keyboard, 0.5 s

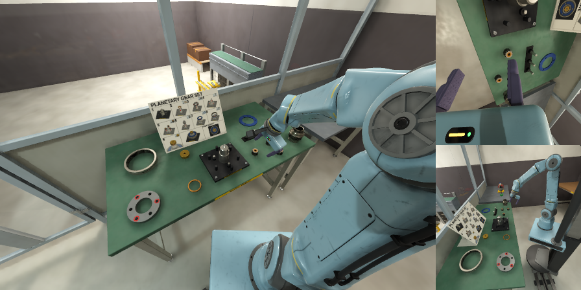R 166 412 433, -29 90 32, -54 -44 72, 72. Base. Head 2 46. Camera 671, 0 72 70, 100 0 0

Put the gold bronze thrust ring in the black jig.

> a104 f29 w21 k2 e11 j16
